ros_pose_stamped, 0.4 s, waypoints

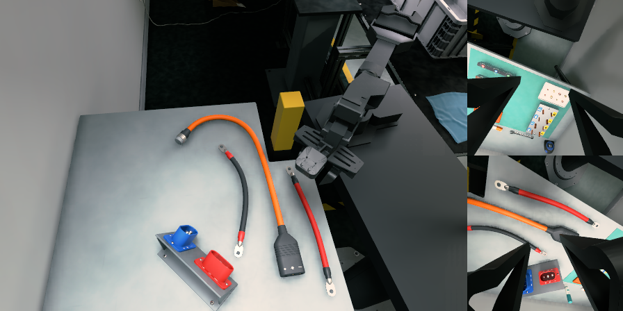R 365 -186 203, 15 11 -98, -55 83 1, 41. L 301 470 300, 0 1 -100, -3 100 1, 66. Camera 651 110 835, -16 -53 -84, -97 25 2
right_pose: {position: {x: 0.3650, y: -0.1862, z: 0.2035}, orientation: {x: -0.286, y: 0.954, z: 0.032, w: 0.087}}
right_gripper: {position: 0.0410}
left_pose: {position: {x: 0.3007, y: 0.4702, z: 0.3004}, orientation: {x: -0.013, y: 1.000, z: 0.005, w: 0.000}}
left_gripper: {position: 0.0660}

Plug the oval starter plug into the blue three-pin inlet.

right_pose: {position: {x: 0.4048, y: -0.1684, z: 0.1331}, orientation: {x: -0.494, y: 0.857, z: 0.076, w: 0.126}}
